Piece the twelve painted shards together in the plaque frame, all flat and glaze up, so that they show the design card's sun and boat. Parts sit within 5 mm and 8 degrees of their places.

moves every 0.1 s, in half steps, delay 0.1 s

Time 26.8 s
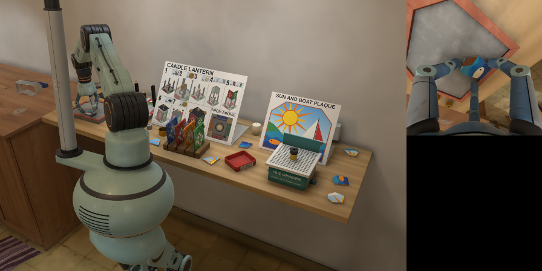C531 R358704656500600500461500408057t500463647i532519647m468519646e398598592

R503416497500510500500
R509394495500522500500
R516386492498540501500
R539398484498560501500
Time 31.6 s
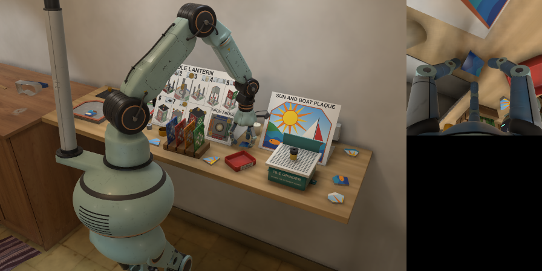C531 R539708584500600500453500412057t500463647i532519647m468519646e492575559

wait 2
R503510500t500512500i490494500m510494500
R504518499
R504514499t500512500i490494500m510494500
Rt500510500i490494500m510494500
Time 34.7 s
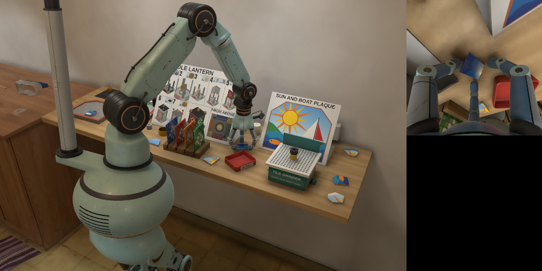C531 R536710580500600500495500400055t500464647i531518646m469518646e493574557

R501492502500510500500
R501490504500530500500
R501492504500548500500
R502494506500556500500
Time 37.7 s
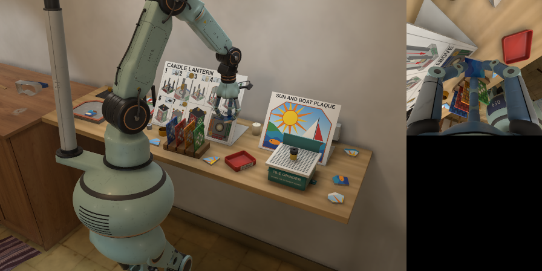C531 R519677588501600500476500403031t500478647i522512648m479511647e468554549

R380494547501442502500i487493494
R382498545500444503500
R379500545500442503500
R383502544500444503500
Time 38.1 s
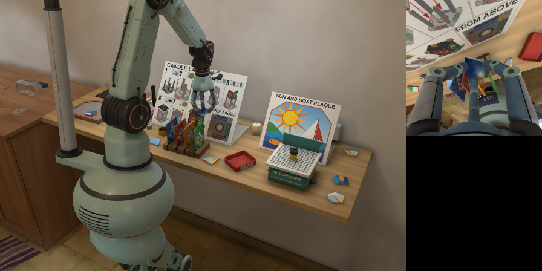C531 R493674599501600500518500402031t500478647i522512648m479511647e456550548

R382502545501442502500
R382500545501442502500
R382500545500444503500
R380500547500444503500
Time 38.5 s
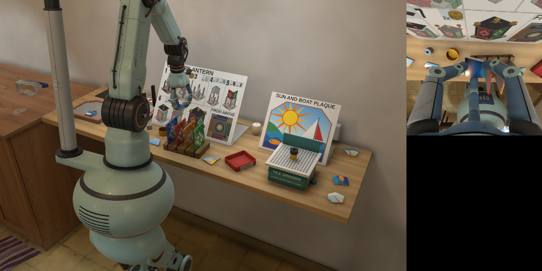C531 R468674608501600500557499418031t500478647i522512648m479511647e448549550

R380500547501444502500
R378502546501442502500
R382502545500442503500
R383500547500442503500
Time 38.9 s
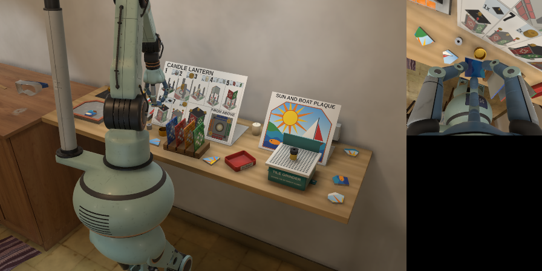C531 R442674619502600500586499449031t500478647i522512648m479511647e441551555

R380500547500442503500
R380502547500444503500
R378502546500442503500
R378502546501442502500
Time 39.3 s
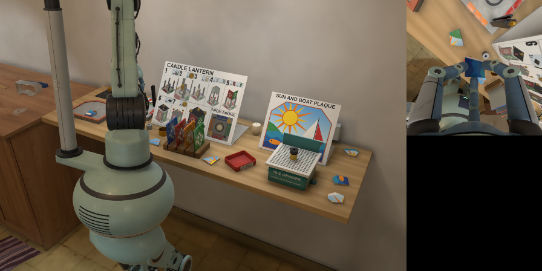C531 R417674629501600499599499490031t500478647i522512648m479511647e432556564

R380506547501442502500
R385512546500446503500
R386528544500448503500
R389544542501452502500
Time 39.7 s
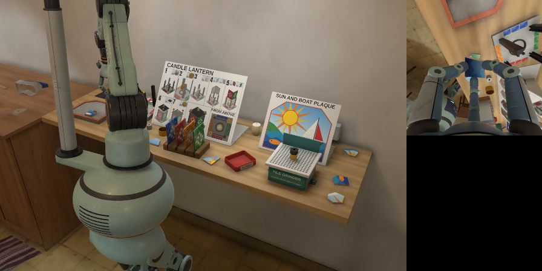C531 R391676639501600499595499532031t500478647i522512648m480511647e420564573

R407564535501464502500
R428578528501474502500
R452582521503484503500
R473576512503492503500
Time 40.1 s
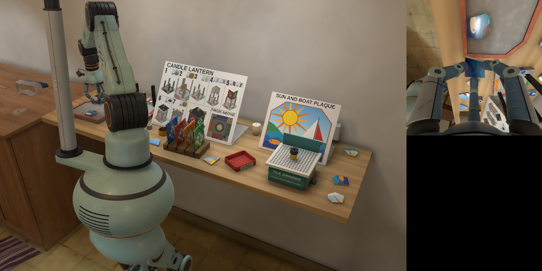C531 R371688647501600499582499558031t500478647i522512648m480511647e407578583

R491556505
R498538501
R500518500
R500508500500500500500
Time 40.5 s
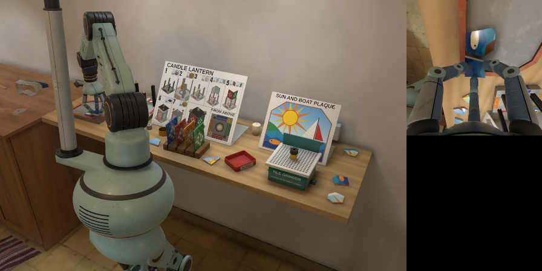C531 R367701648500600500580500560031t500478647i522512648m480511647e404586588

hold
hold
hold
R500502500500498500500
R499504498
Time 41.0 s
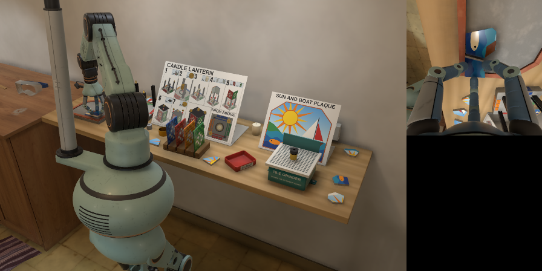C531 R367702648500600500580500561031t500478647i522512648m480511647e403587588

R499506498
R498508501
R498508504
R499506506
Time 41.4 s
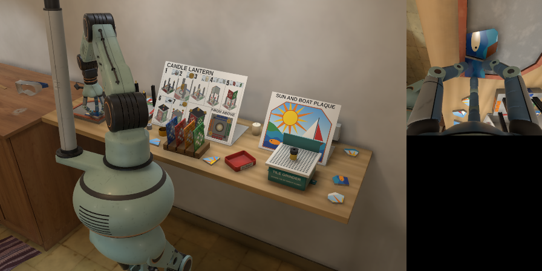C531 R367703648500600500579500561031t500478647i522512648m480511647e403588588

R500504503
R500504500
R499504498
R499504496500502500500
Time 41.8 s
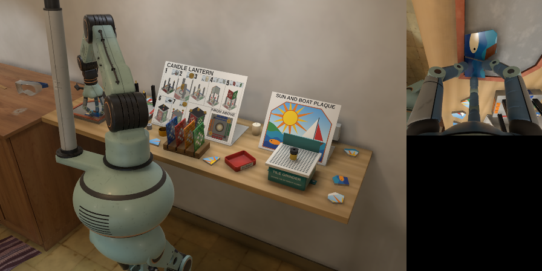C531 R367704649500600500579500561031t500478647i522512648m480511647e403589589

hold
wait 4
Rt500506497i489494495m510495496
Rt500497499i498499498m501500498
Rt500487500i508505499m491506500
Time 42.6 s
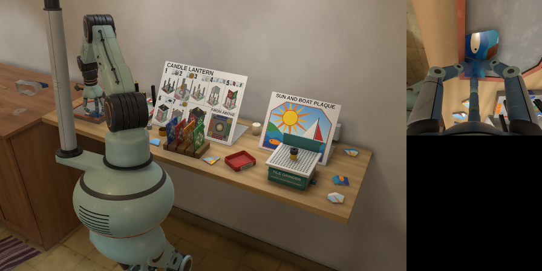C531 R367705648500600500580500561031t500478647i522512648m480511647e403589589

Rt500484500i511507499m487508500
Rt500487500i511507500m487508500
Rm493504500
hold
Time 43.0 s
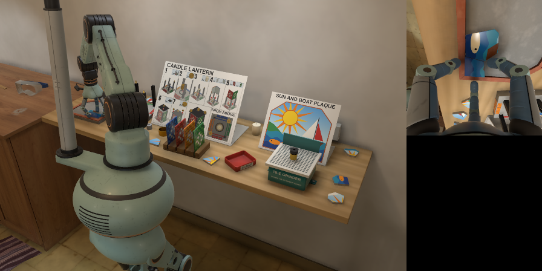C531 R367705648500600500580500561058t500462647i532518647m468519647e403589589

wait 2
R500498500
R500488500
R502470499
R508444494
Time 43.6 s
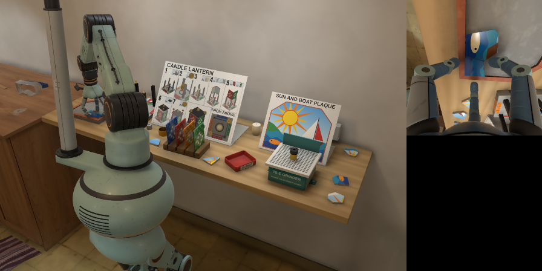C531 R367704648500600500580500561061t500461646i534519647m467519647e403588589

R518416488
R538404477
R562410462
R583426450
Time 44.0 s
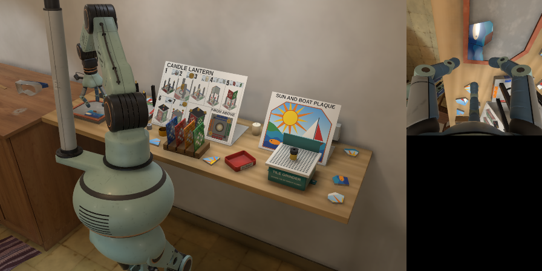C531 R371688646500600501579500561061t500461646i534519647m467519647e408577582

R598450443
R604470438
R610484435
R610496435
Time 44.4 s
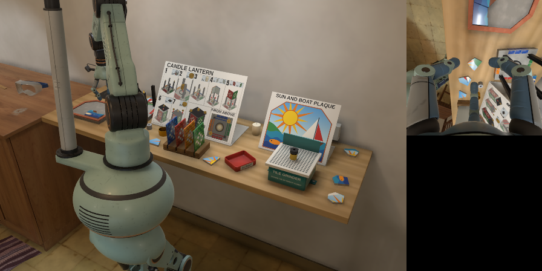C531 R391675633500600501580500561061t500461646i534519647m467519647e421560569

R612500434
R612500431499498498500
R610500433
R613502433
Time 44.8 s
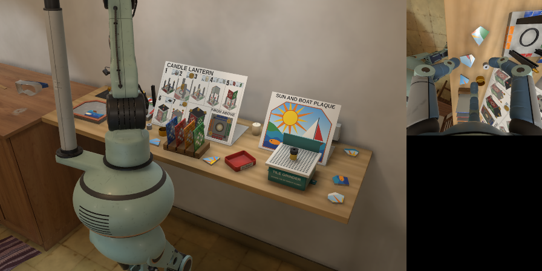C531 R415675619499600501579500561061t500461646i534519647m467519647e433552557

R612502434
R612502434
R610502435
R610500435
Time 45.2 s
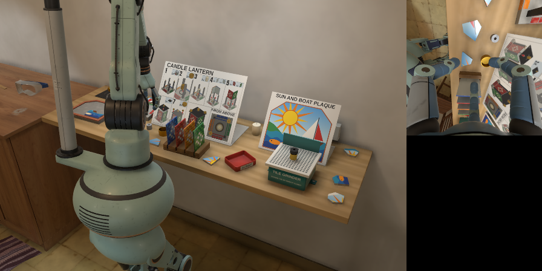C531 R439675604499600501579500561061t500461646i534519647m467519647e441547545

R610500435
R612500434
R610502435
R612502434
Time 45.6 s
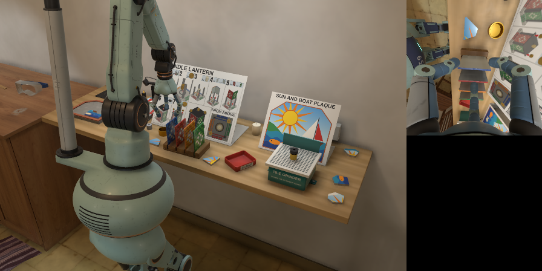C531 R462675589499600501579501561061t500461646i534519647m467519647e444545536

R612500434
R612500434
R613500433497498497500
R613500433
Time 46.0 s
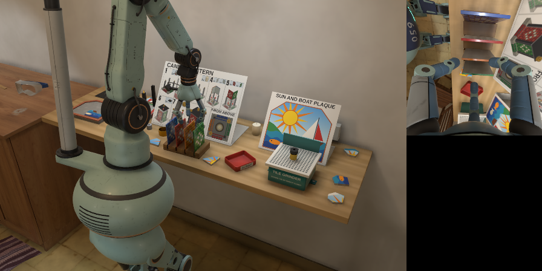C531 R486675574499600501579500561061t500461646i534519647m467519647e448544533

R613500436
R616502433
R616502433
R612500434
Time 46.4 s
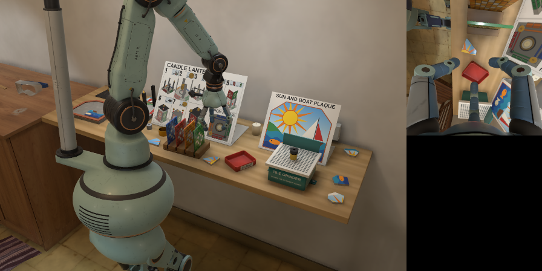C531 R510675559499600501578501562061t500461646i534519647m467519647e458547535

R615500432
R613500433
R616500433
R616500433
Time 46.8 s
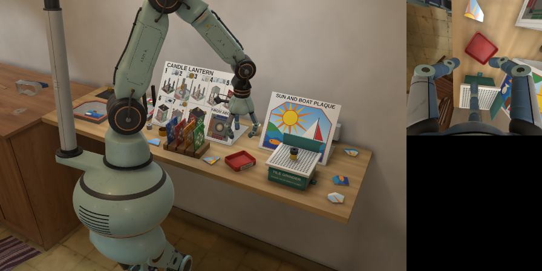C531 R533674545499600501578501562061t500461646i534519647m467519647e472551533

R614502434
R613502433
R612500434
R615500432
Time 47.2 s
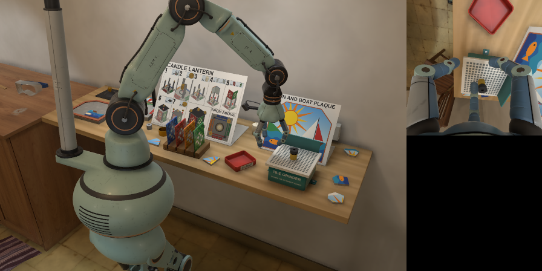C531 R557674530499600500578501562061t500461646i534519647m467519647e488559529

R615502432500498497500
R612508434
R610516435
R608532437
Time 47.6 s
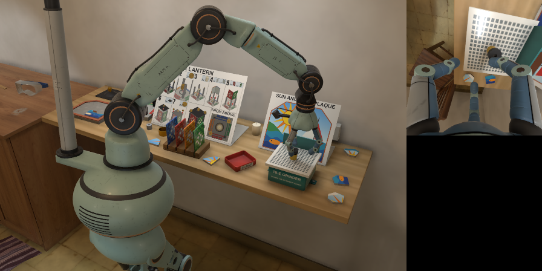C531 R581675515499600501578500563061t500461646i534519647m467519647e504572521

R601552440
R586572450
R566590461
R547596475
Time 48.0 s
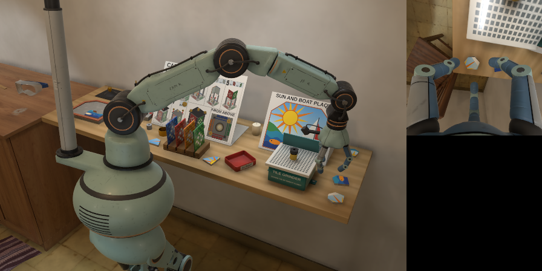C531 R602685502499600501578500563061t500461646i534519647m467519647e520595512

R527588486
R513572494
R506550498
R503530500499500498500
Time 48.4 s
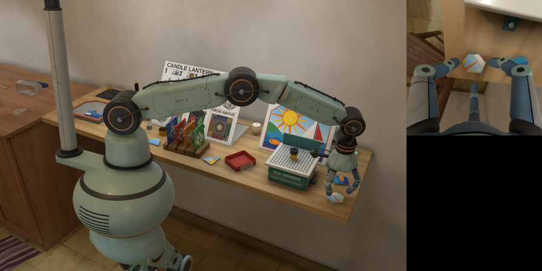C531 R609703498499600501578500563061t500461646i534519647m467519647e527613509

R501512502
R500504500
hold
R500500500
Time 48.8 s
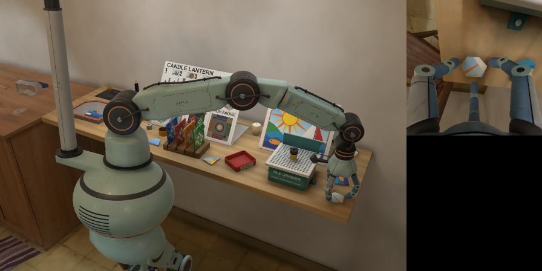C531 R609707498500600500578500563061t500461646i534519647m467519647e527616509

hold
hold
R500512500t500511500i490494500m510494500
R500522497t500512500m511494500
R500516497500502500500t500512500i489494500m511494500
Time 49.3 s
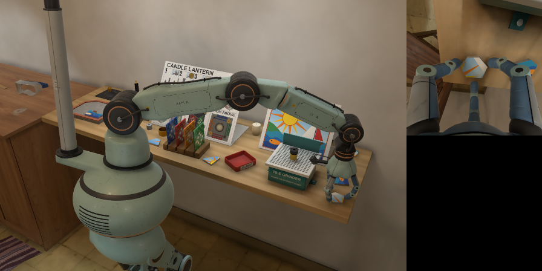C531 R609709498500600500578500563051t500467647i530517647m471517647e528616509

R502504499t500511500i490494500m510494500
Rt500502499i497499499m504497498
Rt500503497i495497497m506496496
Rt500508497i490495496m511493495
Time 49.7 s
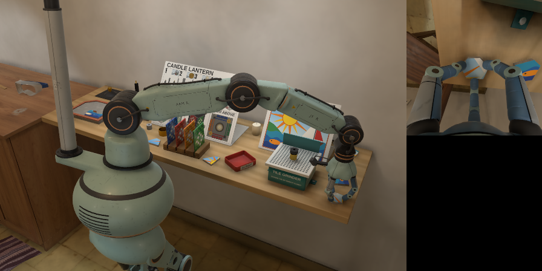C531 R609710498500600500578500562036t500475646i523513647m477514647e528617509

R500502500t500509498i489494496m512493496
R499498498t500510498i487494496m513493496
R500494500
R498476501t500508498i489494496m511493496
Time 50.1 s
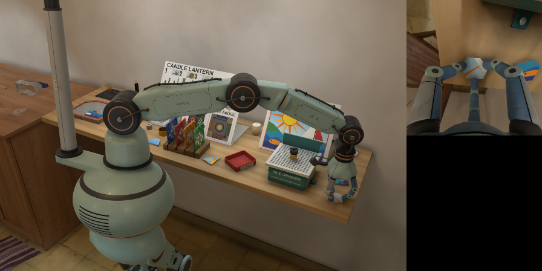C531 R609709497500600500578500562036t500475647i524513647m477514647e528617509

R497452503t500506498i490495497m510494497
R489422506500496500500
R479402512500492500500
R462392523500488500500t500507498m510494496
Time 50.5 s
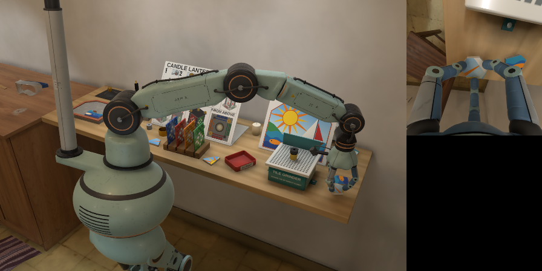C531 R608697499500600500577500564036t500475647i524512647m477514648e526609510

R445396537500484500500
R425414551498478501500t500508497i489495495m511493495
R410434561500472503500i488495495m512492495
R398458568500464503500t500509496m513492494
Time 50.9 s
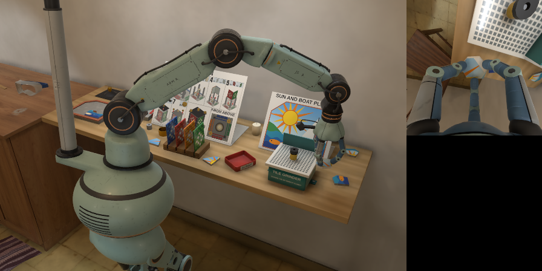C531 R595677508501600500568500574035t500475647i524512647m477514648e515585516

R391478572500458503500i487494495
R389490573500454503500
R390496575501452502500
R392500573501454502500
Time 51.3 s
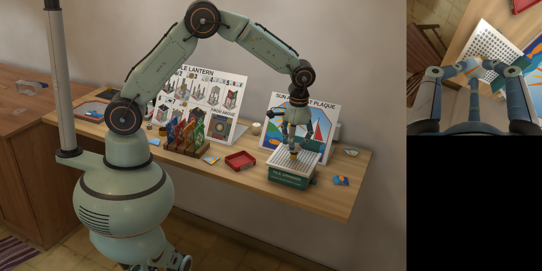C531 R572672523501600500541500591035t500475647i524512647m477514648e498566525

R391502572500454503500
R389502573500452503500
R390500575500452503500
R390500575501452502500
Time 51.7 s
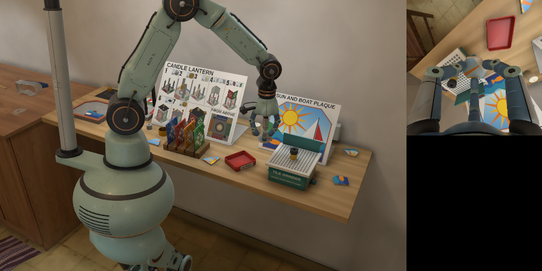C531 R548672540501600500507500600035t500475647i524512647m477514648e482555531

R390502575501452502500
R392500573501452502500
R392500573500452503500
R394500572500452503500
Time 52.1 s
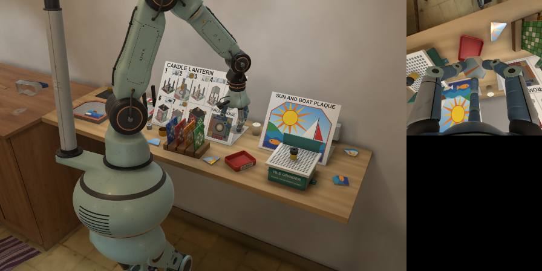C531 R525672556501600500472500596035t500475647i524512647m477514648e466549535

R390502575501452502500
R392500573501452502500
R394500572501454502500
R392500576501452502500
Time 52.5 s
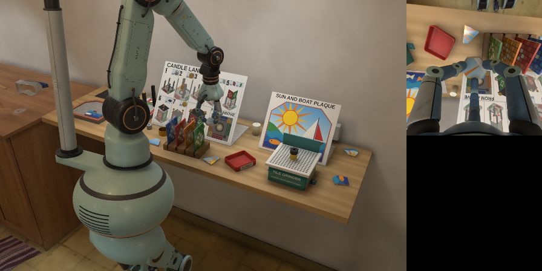C531 R502672572501600499439501579035t500475647i524512647m477514648e454546536

R393500575503454503500
R393500575501454504500
R392500573500452503500
R393500575501452502500
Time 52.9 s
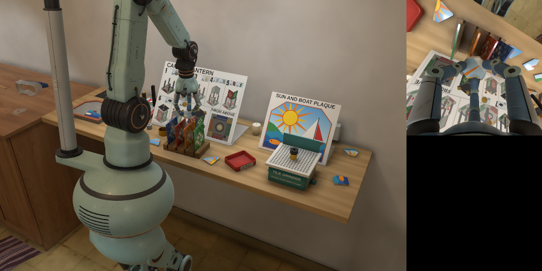C531 R479672588501600499416501554035t500475647i524512647m477514648e448545537

R390500577503452503500
R392500576501454504500
R389500576500452503500
R392500576501452502500
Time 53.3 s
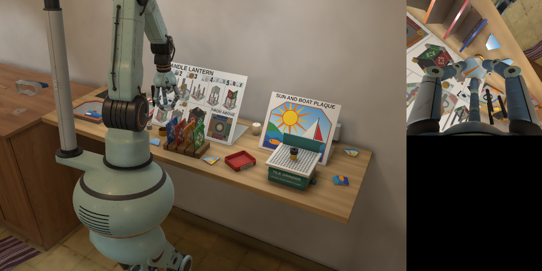C531 R455672605501600499402501520035t500475647i524512647m477514648e445547543

R392500576501454502500
R390500577503452503500
R389500576501452504500
R390500577500452503500
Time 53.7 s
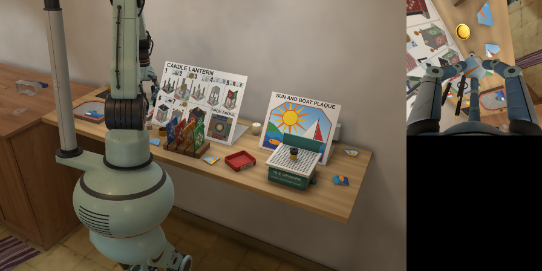C531 R432672621501600500401501485035t500475647i524512647m477514648e439550554

R390500577501452502500
R389500576501452502500
R390500575501454502500
R390500577501452502500
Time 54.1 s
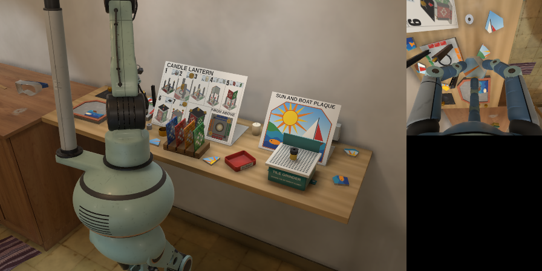C531 R409672637501600499413500451035t500475647i524512647m477514648e430558567

R390502577501454502500
R389506576501458502500
R389516576501460502500
R398532571501468502500
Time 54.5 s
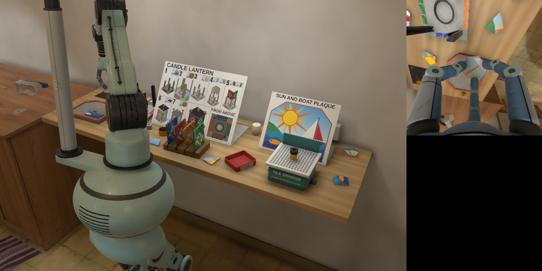C531 R385673654501600499434500425035t500475647i524512647m477514648e418570580

R403550567501474502500
R419572556501480502500
R437590544501486502500
R462590529503492503500
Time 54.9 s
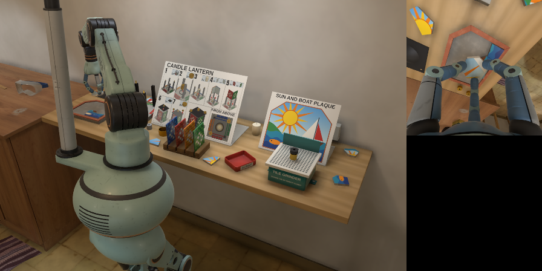C531 R366685667501600499449499414035t500475647i524512647m477514648e404593592

R480580517
R492546509503500500500
R500516503
R500502500t500508497i489495495m511493495
